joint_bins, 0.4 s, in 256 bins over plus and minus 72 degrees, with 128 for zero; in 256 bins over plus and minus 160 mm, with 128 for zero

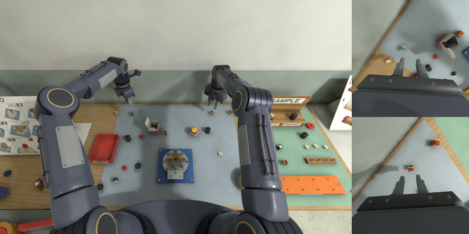R joints -2 75 -10 37 -11 69 42, 681 -204 886, 0 0 -100, -63 -78 0, 31. L joints 16 65 33 50 -52 77 -37, 650 245 943, 0 -1 -100, -79 -61 1, 31. Torso joints 584. Base. Head 0 52. Camera 50 1 1591, 61 0 -79, 0 -100 0

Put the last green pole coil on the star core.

128 128 128 128 128 128 128 71 128 142 126 108 126 127 106 71 128 128 128 128 128 128
